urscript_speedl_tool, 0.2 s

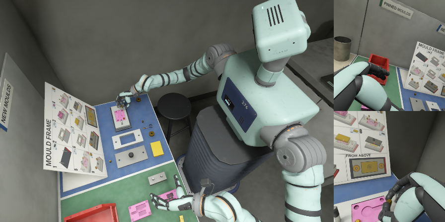R -215 815 610, -26 81 -53, -90 -1 43, 1, tips 14 28 90, 16 45 92, 6 37 56. L 21 654 159, -49 44 75, 79 -15 60, 81, tips 13 10 103, 18 -89 104, 3 -89 105. Base. Camera 1682, 4 81 59, 100 -4 0

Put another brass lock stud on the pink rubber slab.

speedl(in_tool([0.126, -0.028, 0.158, 0.00, 0.00, 0.00]), a=5) # right
rq_move(255) # right
set_thumb([0.000, 0.000, 0.000]) # right
set_index([0.000, 0.000, 0.000]) # right
set_middle([0.000, 0.000, 0.000]) # right
speedl(in_tool([-0.001, -0.001, -0.001, 0.00, 0.00, 0.00]), a=5) # left
rq_move(0) # left
set_thumb([0.000, 0.000, 0.000]) # left
set_index([0.000, 0.000, 0.000]) # left
set_middle([0.000, 0.000, 0.000]) # left
set_base([0.000, 0.000, 0.00])
